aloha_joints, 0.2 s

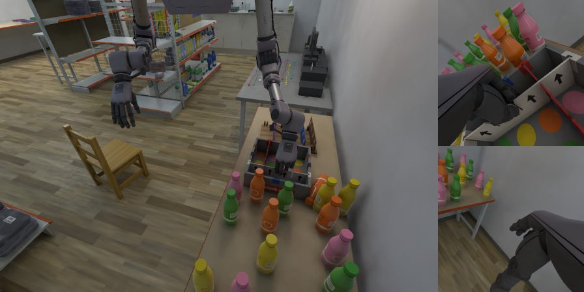R joints -42 12 135 10 -52 8, 266 -275 1066, 4 11 -99, 100 4 5, 96, tips 15 -12 123, 26 105 124, 5 106 125, -16 106 122, -40 102 103. L joints -10 12 79 38 -35 -42, 377 317 853, 5 1 -100, -92 38 -5, 0, tips 15 -37 124, 21 -52 125, 5 -52 126, -12 -42 56, -28 -39 51. Torso joints 719. Base. Camera 1009 70 1496, -78 -1 -62, 1 100 -2
[-0.180, 0.212, 1.387, 0.671, -0.606, -0.731, 0.00, 0.015, -0.037, 0.124, 0.021, -0.052, 0.125, 0.005, -0.052, 0.126, -0.012, -0.042, 0.056, -0.028, -0.039, 0.051, -0.731, 0.204, 2.357, 0.173, -0.914, 0.132, 1.00, 0.015, -0.012, 0.123, 0.026, 0.105, 0.124, 0.005, 0.106, 0.125, -0.016, 0.106, 0.122, -0.040, 0.102, 0.103, 0.719, 0.000, 0.000, 0.000]

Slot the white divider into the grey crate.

[-0.181, 0.212, 1.390, 0.669, -0.607, -0.728, 0.00, 0.015, -0.037, 0.123, 0.021, -0.053, 0.124, 0.005, -0.053, 0.125, -0.012, -0.042, 0.056, -0.028, -0.039, 0.051, -0.731, 0.204, 2.357, 0.173, -0.914, 0.132, 1.00, 0.015, -0.012, 0.123, 0.026, 0.105, 0.124, 0.005, 0.106, 0.125, -0.016, 0.106, 0.122, -0.040, 0.102, 0.103, 0.719, 0.000, 0.000, 0.000]
